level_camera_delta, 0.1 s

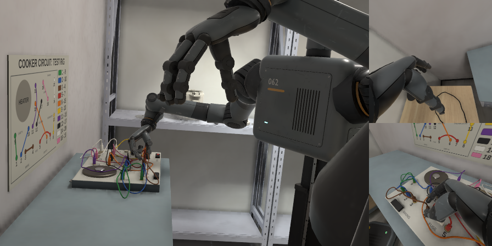R -132 392 1414, 34 82 -47, -90 13 -42, 7, tips 17 30 124, 25 63 124, 6 44 75, -13 41 67. L 29 52 562, 0 100 0, 84 0 55, 96, tips 17 13 122, 29 -106 123, 6 -107 125, -18 -107 121. Base. Camera 468, 1 17 99, 100 -8 0

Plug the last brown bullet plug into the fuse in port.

R500505500500500500501t499500500i500500500m500500500r500500500 L500500500 B500500500
